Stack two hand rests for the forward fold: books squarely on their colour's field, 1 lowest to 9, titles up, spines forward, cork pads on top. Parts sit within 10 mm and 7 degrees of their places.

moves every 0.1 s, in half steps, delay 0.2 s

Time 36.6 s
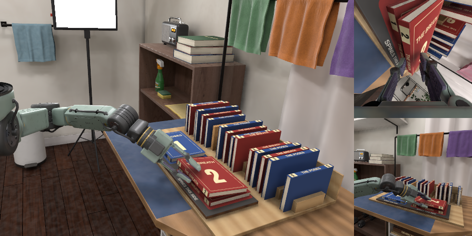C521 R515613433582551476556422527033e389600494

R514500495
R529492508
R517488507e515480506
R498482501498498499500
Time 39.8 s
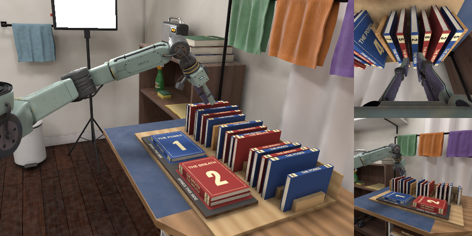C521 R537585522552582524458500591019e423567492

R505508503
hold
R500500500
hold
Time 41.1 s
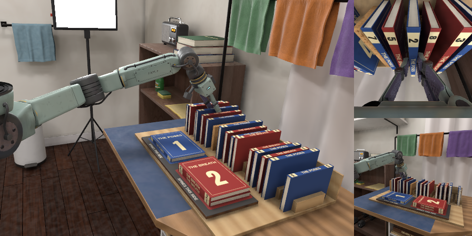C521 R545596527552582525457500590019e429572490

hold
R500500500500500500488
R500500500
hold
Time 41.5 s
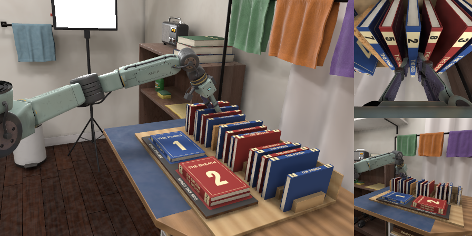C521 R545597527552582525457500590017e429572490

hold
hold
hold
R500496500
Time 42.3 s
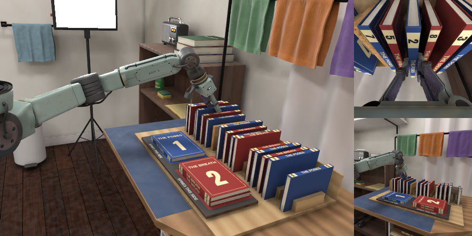C521 R545594527552582525457500590015e430570490

R480412491
R469406484e482450499
R460402481e471448501
R452406479e467454501
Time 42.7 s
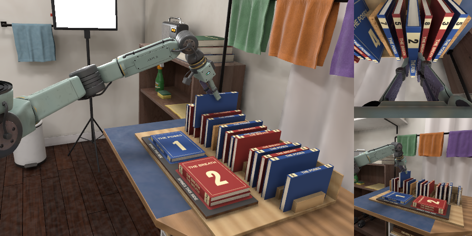C521 R541576524552582525457500590015e428561489

R453422475505506497500
R458444479509512496500
R464468480514520495500
R468484481516524494500
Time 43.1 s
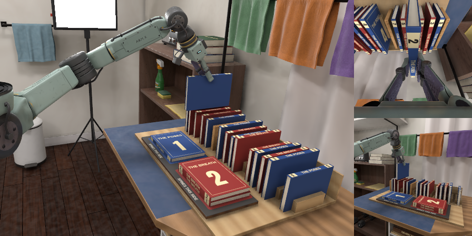C521 R531560520554580526460497592015e420555491

R472496482519528492500
R472502482520530493500
R472508480522530494500e446530515
R472512480523532492500e441534513
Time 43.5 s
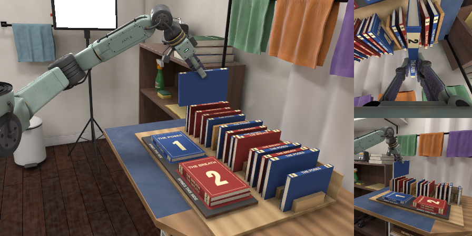C521 R524558515563574525479485597015e409560494

R472516480521532491500
R470516480521532491500
R467516477521530491500
R465516474523530492500
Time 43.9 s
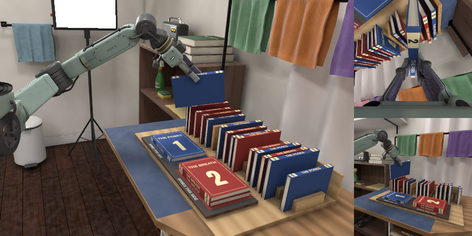C521 R518561511573565521500470595015e397568497

R463516474521530491500
R463516476520530489500
R459520475521532489500e446558492
R460522473521532489500e447556488
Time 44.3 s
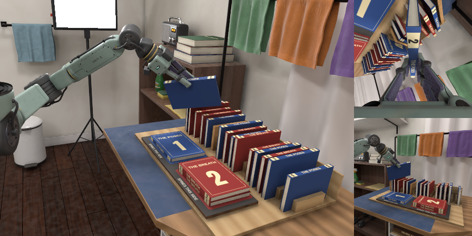C521 R510565505581557514518454587015e385581496

R460528473521532489500
R462532473519530491500
R463538476521532491500
R467544477523532492500
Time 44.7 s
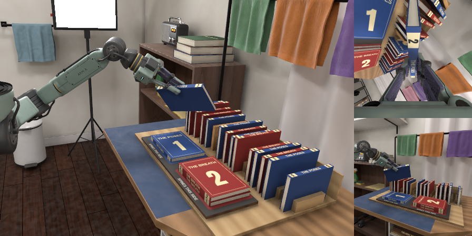C521 R502571500587549502532439572015e375594493

R473552478524530494500
R478556482524530494500e478552475
R483556485524528496500
R489558489522528495500
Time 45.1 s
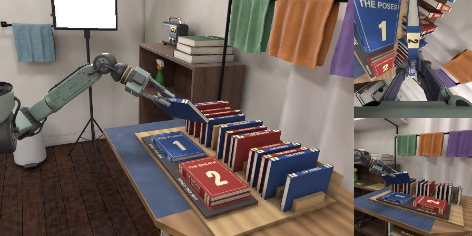C521 R496582495589545490543426551015e369608488

R494554490522526495500
R497548495520520495500
R499536498515516498500
R499526498509512498500
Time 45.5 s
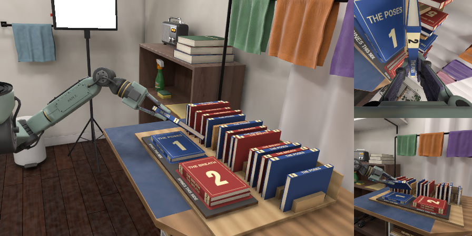C521 R494594493588544481548418530015e369617483

R501518498504506499500
R500516500502500499500
hold
hold
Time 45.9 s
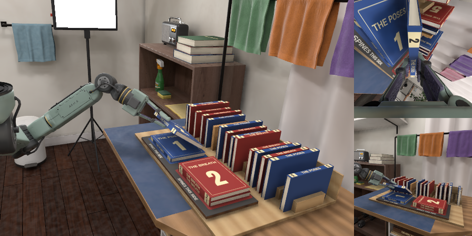C521 R494599493587545478549416524015e369621481

hold
R500512500e495504497
R500524500500500500518
R500518500
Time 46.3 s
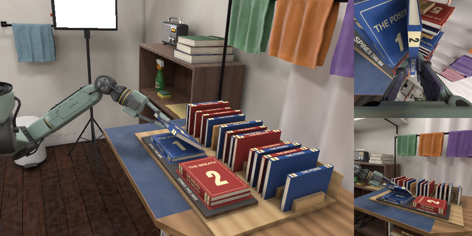C521 R494600493587545478549416524015e369621481

R500508500
hold
hold
hold
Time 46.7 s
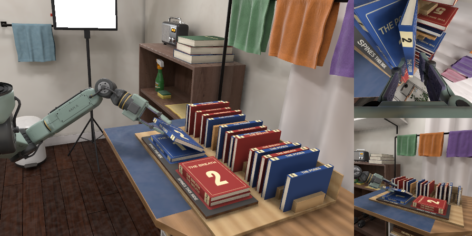C521 R494603493587545478549416524033e368623480

R498502499
R492514498497500505500
R487530494496500509500
R484540492495500511500
R480542491494500513500
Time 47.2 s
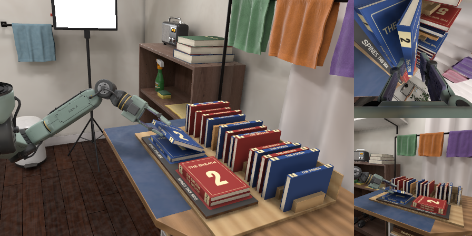C521 R493606492585547478552418525033e368623479

R476534488
R474522487e478512482
R480512482e479510484
R492506481e490506491
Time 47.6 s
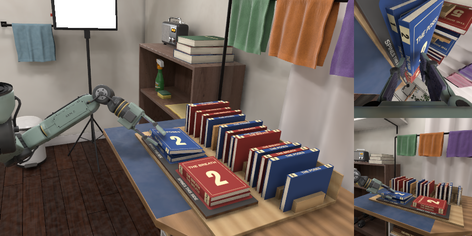C521 R488613490582552477556422527033e364626476

R514500495
R527492507
R515488506
R498484499498500501500
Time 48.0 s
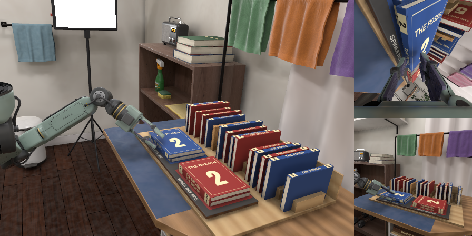C521 R490613488582552476557422527033e365626476

R491478502490494506500
R497474512481486509500
R505470520476482512500
R509468527474478514486
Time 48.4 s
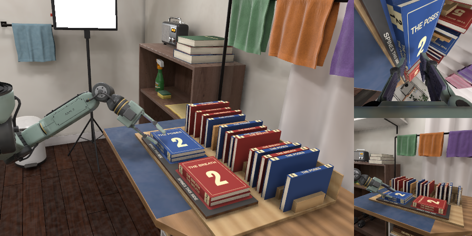C521 R489609489581553476558427535033e365622479

R514468535474476514500e515450531
R520466541473474516500e518444534
R526466542474474514500e524442533
R529466545476474514500e531446531
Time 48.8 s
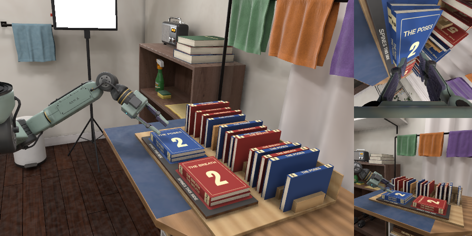C521 R492602496579557479557443559023e369612486

R535466548476472514500e538446529
R539468550478470513500e541446525
R541470550480468513500e542448521
R543474551482468512500e544446520
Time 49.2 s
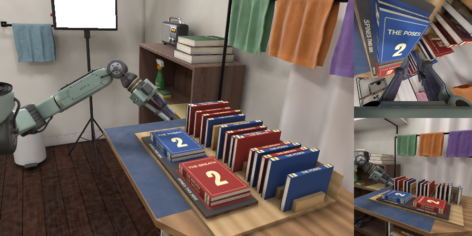C521 R499595507577562484548461578019e377600492

R544476551482468512500e547448517
R545480549483466510500e548450513
R547480548485464510500e545446510
R546484545487464511500
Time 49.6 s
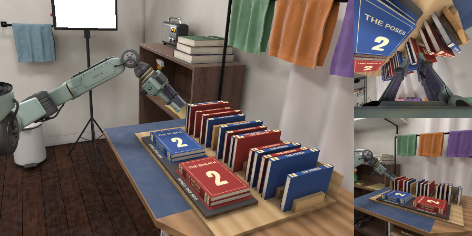C521 R509589517573567492531477592019e387588496

R546488543487464509500
R545490541489464510500
R542494538489464510500
R540494535492462508500
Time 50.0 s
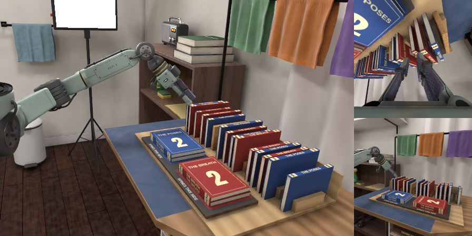C521 R519586527568573503507489599019e399578497

R537496533492462508500
R532498527492464508500e548462490
R527500524492462508500e546464489
R522500518494462507500e538470489
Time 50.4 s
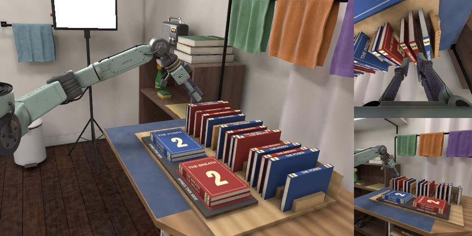C521 R527585534561578515480497598019e411570495

R517500513495470505500
R510504509495478505500
R507506506497488503500
R508508502
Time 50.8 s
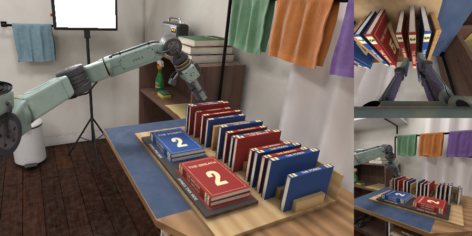C521 R531586537552582524458500591019e418565493

R504508501
hold
hold
hold
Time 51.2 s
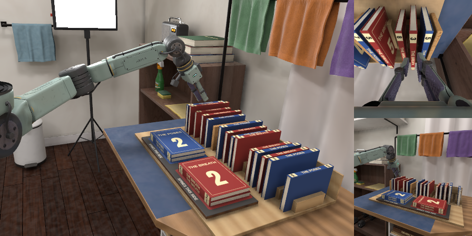C521 R532587537552582525457500590019e419565493

R507508504
R514522508
R524538511
R529546514
R524540511
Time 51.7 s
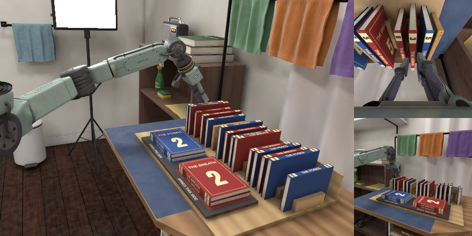C521 R534590538551582524457500590019e422567492

R514524508
R507508504
hold
hold
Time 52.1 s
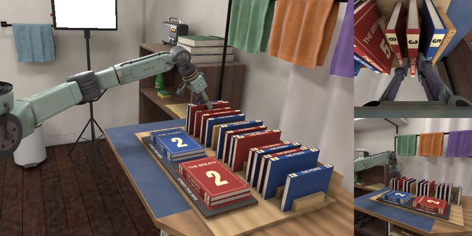C521 R538597541551582524457500590019e427570491

R498500499500500500488
hold
hold
hold
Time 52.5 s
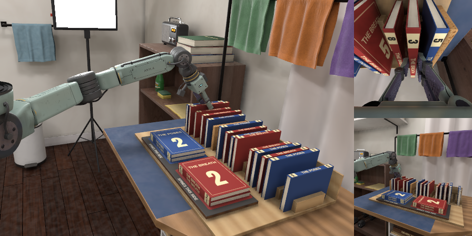C521 R538597541552582525457500590015e426570491

hold
hold
R500498500
R500488500
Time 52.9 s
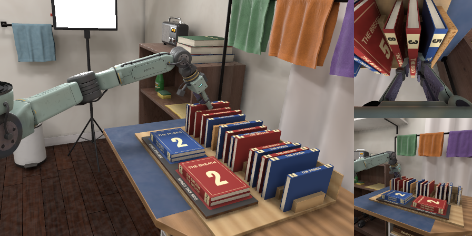C521 R538597541552582525457500590015e426570491

R498472499
R495446497e501468496
R489426495e497458495
R480412491e486454496
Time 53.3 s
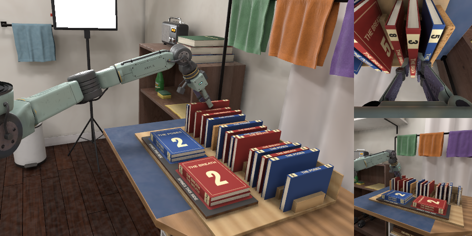C521 R538592540551582524457500590015e427567490

R471404486e480452499
R460402481e469454500
R453404475502500499500e464458503
R460424465507506498500e455470507
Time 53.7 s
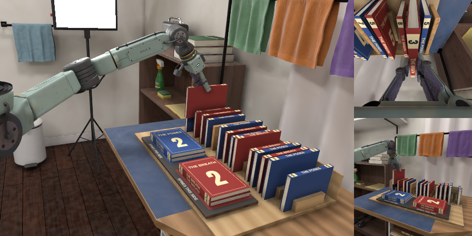C521 R532572537552582525457500590015e423557490

R471448455511516497500e452486510
R483470446514524493500e451502514
R491486440519528492500e451514514
R497498433520530493500e455522513
